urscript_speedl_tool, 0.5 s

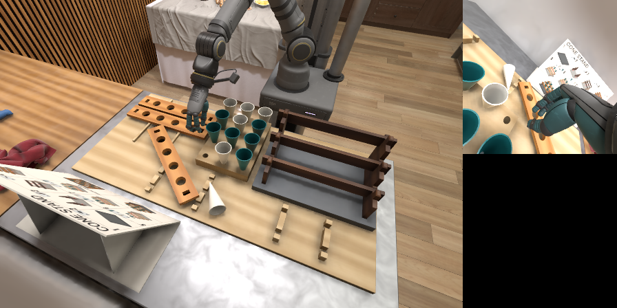R -89 471 502, 1 100 0, -47 1 -88, 15, tips 13 25 105, 18 52 107, 3 54 105. Base. Camera 636, 1 77 64, 100 -1 0

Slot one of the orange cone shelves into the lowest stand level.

speedl(in_tool([-0.092, 0.090, 0.097, 0.00, 0.00, 0.68]), a=5)
rq_move(33)
set_thumb([0.000, -0.038, 0.001])
set_index([0.000, 0.039, 0.001])
set_middle([0.000, 0.038, 0.000])
set_base([0.000, 0.000, 0.000])
